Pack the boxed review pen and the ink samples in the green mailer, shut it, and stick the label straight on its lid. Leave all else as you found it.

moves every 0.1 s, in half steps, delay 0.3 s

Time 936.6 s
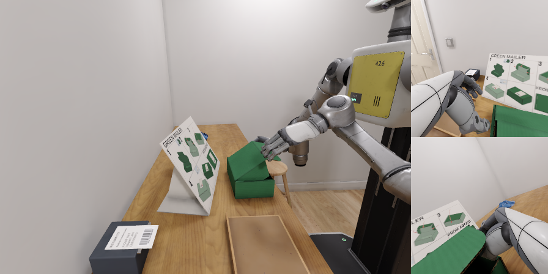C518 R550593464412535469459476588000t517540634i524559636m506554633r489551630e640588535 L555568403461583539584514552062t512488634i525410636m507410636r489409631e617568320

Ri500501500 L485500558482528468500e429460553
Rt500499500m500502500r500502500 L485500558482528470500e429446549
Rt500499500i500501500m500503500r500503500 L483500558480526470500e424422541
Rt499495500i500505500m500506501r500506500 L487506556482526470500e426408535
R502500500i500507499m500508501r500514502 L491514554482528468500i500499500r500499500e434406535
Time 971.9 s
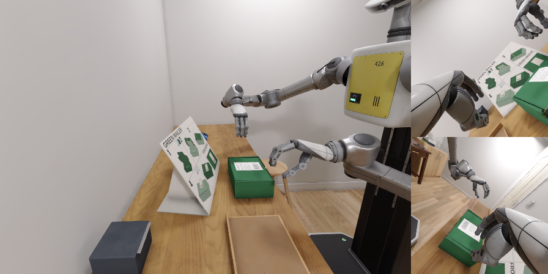C518 R543574474500599483501483401033t515526634i525576636m506576635r489576632e605545558 L557577387429571499569569475039t514477634i525421635m506422636r489421631e663580315

hold
hold
hold
hold
hold
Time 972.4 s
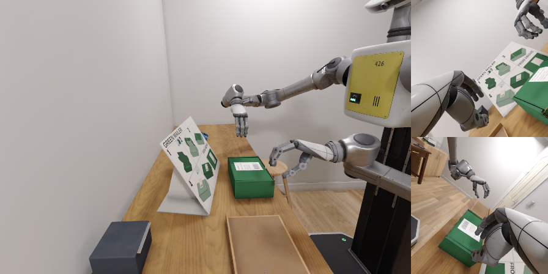C518 R543574474500599483501483401033t515526634i525576636m506576635r489576632e605545558 L557577387429571499569569475039t514477634i525421635m506422636r489421631e663580315

done
